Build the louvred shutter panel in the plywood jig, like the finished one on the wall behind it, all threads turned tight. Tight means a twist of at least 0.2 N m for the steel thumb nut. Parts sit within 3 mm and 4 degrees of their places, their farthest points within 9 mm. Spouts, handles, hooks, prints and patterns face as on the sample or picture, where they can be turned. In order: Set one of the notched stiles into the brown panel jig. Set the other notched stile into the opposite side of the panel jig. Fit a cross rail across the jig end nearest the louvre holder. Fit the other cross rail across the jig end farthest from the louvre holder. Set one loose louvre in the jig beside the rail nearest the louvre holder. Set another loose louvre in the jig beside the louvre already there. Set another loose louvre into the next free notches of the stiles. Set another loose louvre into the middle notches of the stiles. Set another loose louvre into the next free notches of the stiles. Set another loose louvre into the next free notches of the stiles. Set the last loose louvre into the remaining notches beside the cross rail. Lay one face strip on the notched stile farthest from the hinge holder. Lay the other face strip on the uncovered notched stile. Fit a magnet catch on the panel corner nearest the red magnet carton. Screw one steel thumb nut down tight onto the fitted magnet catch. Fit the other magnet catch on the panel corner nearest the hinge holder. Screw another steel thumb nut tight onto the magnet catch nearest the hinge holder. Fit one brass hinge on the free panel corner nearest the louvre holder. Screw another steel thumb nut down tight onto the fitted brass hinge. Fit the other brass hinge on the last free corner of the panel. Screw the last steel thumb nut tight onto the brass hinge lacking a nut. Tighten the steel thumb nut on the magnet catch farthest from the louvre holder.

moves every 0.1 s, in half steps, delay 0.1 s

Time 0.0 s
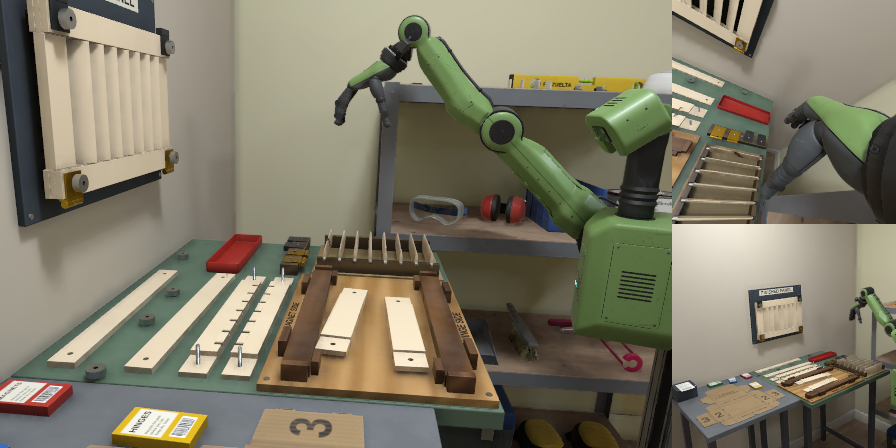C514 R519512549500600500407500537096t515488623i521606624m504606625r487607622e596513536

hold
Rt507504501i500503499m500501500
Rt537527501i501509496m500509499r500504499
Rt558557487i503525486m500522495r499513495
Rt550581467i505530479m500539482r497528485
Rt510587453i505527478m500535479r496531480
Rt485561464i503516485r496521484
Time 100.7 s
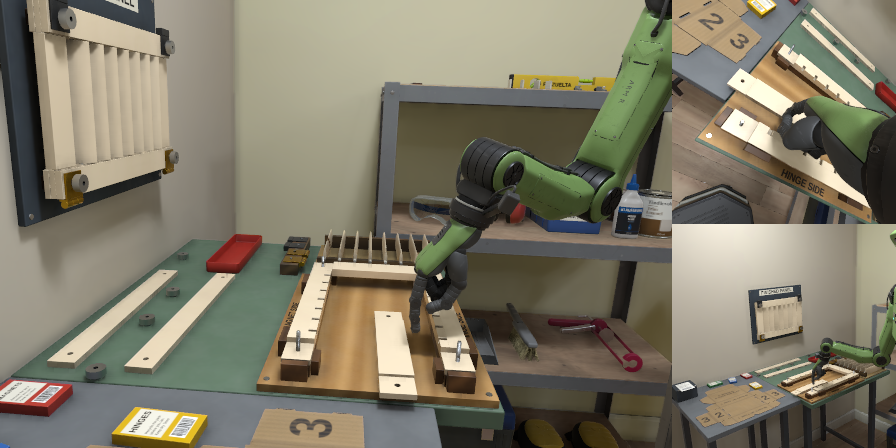C514 R549576425534594498407534512000t532578594i529609622m505540564r490538558e614536467

Rt491443531i496497502m500526553r500501504
Rt487423521i496497502m501559555r500501505
Rt486441507m501558535r500501504
Rt490463497m501538509r500502504
Rt495484496m501519500
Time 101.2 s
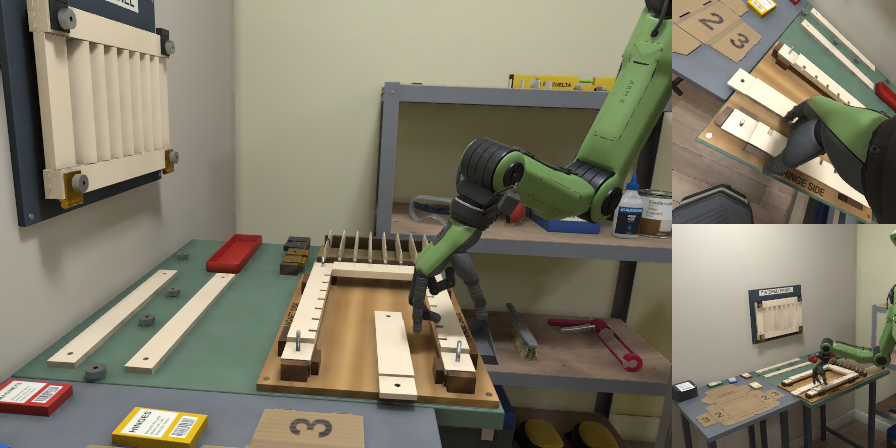C514 R549576425534594498407534512079t520503627i524607624m506588626r490539563e614536467

hold
hold
R500472500500500500500t500505501i500492501m500496499
R500452500502502501500t500512501i500483501m500488499
R500462500t500513501i500485501
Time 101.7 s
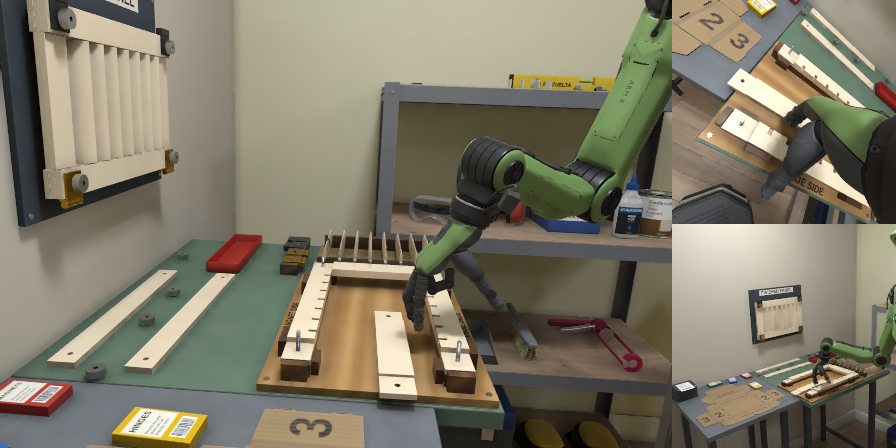C514 R549574425534594498407534512096t515489623i524604624m506605625r490540566e613536467

Rt499512500i500487500m500487500
Rt499512500i500494500m500487501
Rt500506500i500495500
Rt500505500i500497500m500495500
Rt500504500i500497500
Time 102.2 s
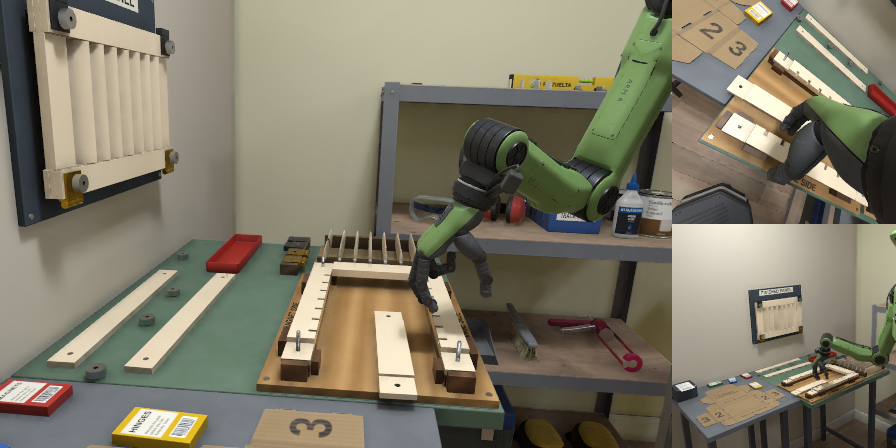C514 R549570425534594498407534513062t515508624i524585625m506584626r490540566e612535467

Rt500502500m500499500 B499500501
Rt500506500i500496500m500496500 B493500510
Rt500501500i499500500m500499500 B481500526
R503498499i500501500 B468499540
Rt500498500 B458499546
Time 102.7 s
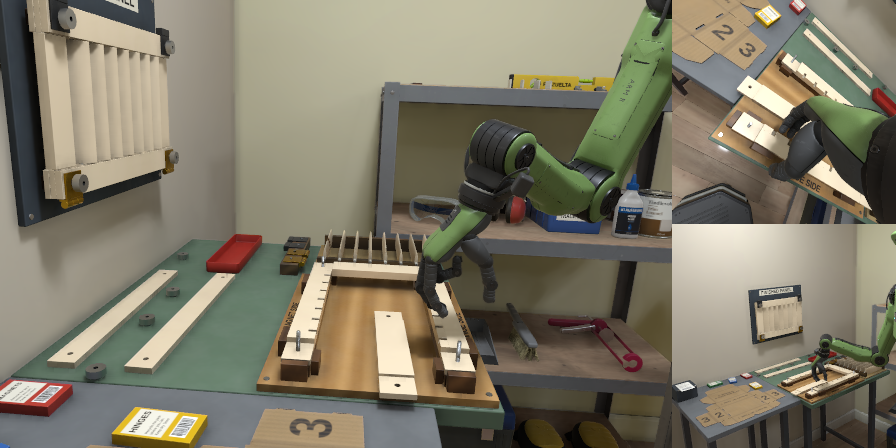C514 R552570419534594500406534508052t515513624i524581625m506581625r490540566e613535465

Rm500501500 B455499550
R503498503 B457499550
B464500544
B475500530
R497502497 B489501513
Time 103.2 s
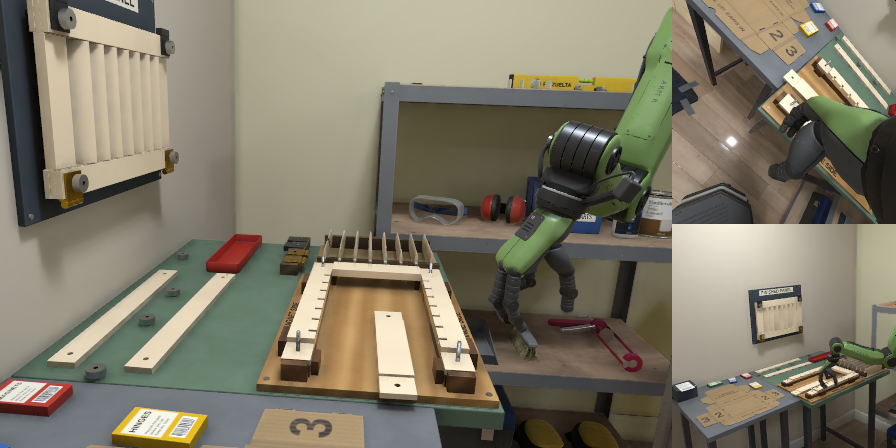C514 R577569410533594507406534489056t515512624i524582625m506582625r490540566e626535467

R496502499 B504501503
B519501503
B533502511
B544502517
B553502516
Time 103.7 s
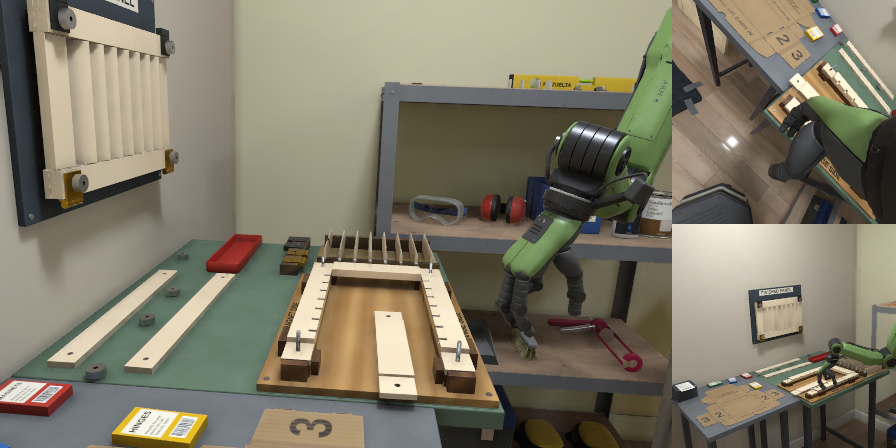C514 R575569405533594507407533487056t515512624i524582625m506582625r490540566e623535462

B558502515
B560502514
B557502512
B552502510
B543502507
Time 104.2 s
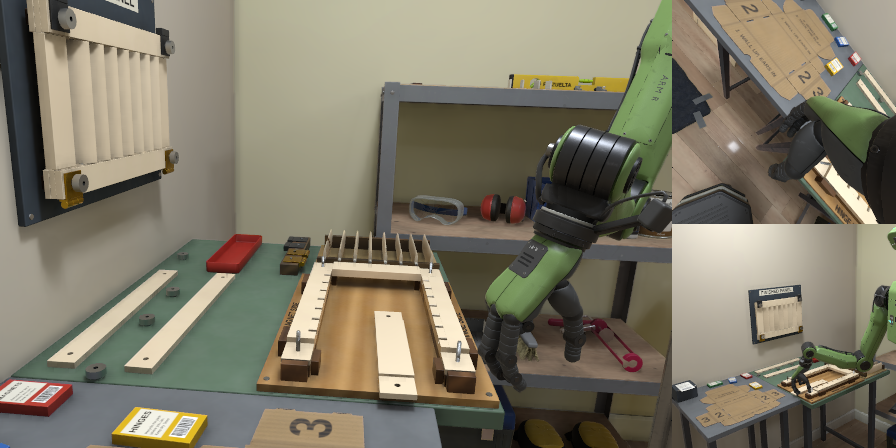C514 R559570372533594510408534482056t515512624i524582625m506582625r490540566e605535433

B531502503
B516501500
hold
hold
hold
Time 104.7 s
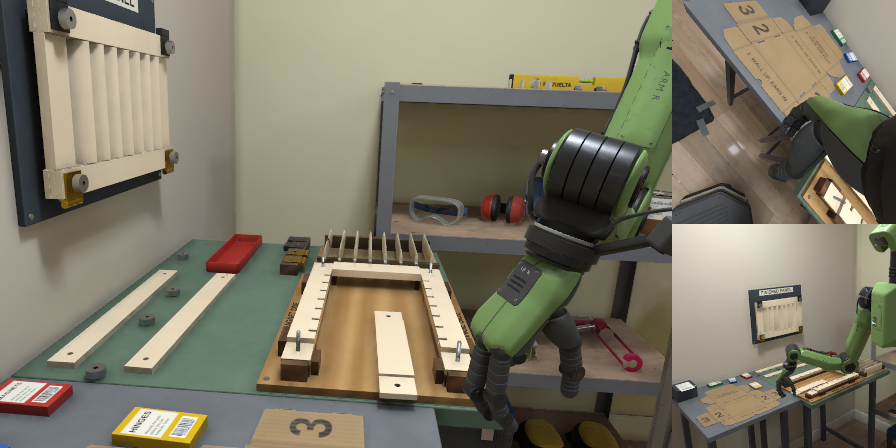C514 R552570358533594511408534480056t515512624i524582625m506582625r490540566e597535420

hold
hold
hold
hold
hold
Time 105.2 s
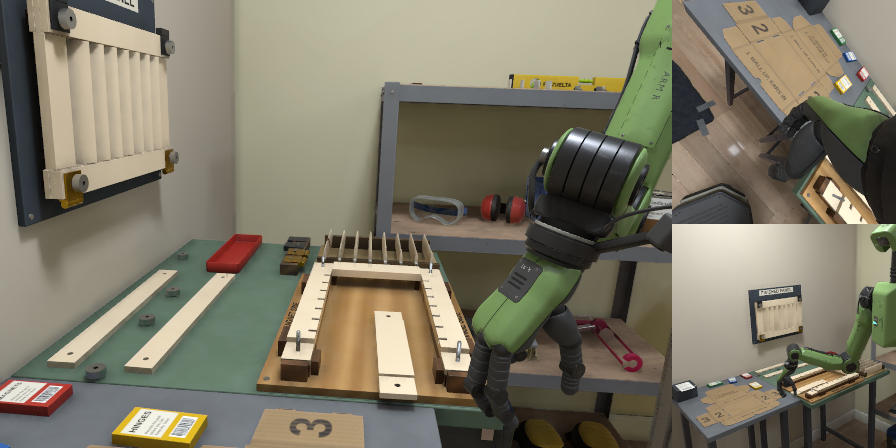C514 R552570359532594510408534480056t515512624i524582625m506582625r490540566e597535420

R488500524500506506500 B500500500
R474500548498514514500
R464500574498520520500
R456500591496520524500
R454498597498518527500
